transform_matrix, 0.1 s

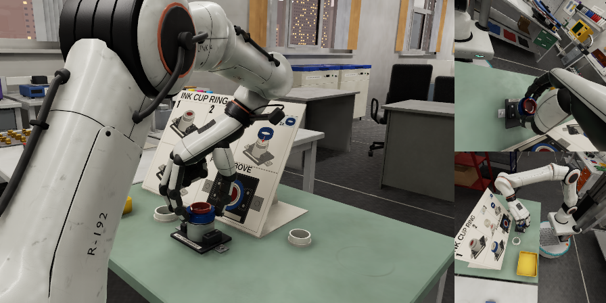R 558 155 67, 1 1 -100, -66 75 0, 49, tips 21 31 176, 34 100 178, 9 102 178, -14 61 80, -31 59 72. Camera -11 -232 371, 84 48 -26, 50 -87 1
matrix: -0.752 -0.659 0.013 0.558 -0.659 0.752 0.010 0.155 -0.016 -0.001 -1.000 0.067; gripper: 0.049; thumb: 0.021 0.031 0.176; index: 0.034 0.100 0.178; middle: 0.009 0.102 0.178; ring: -0.014 0.061 0.080; little: -0.031 0.059 0.072

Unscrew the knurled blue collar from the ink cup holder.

matrix: -0.769 -0.639 0.007 0.560 -0.639 0.769 0.002 0.155 -0.006 -0.002 -1.000 0.068; gripper: 0.034; thumb: 0.022 0.062 0.168; index: 0.031 0.084 0.174; middle: 0.009 0.086 0.173; ring: -0.015 0.061 0.080; little: -0.032 0.059 0.072
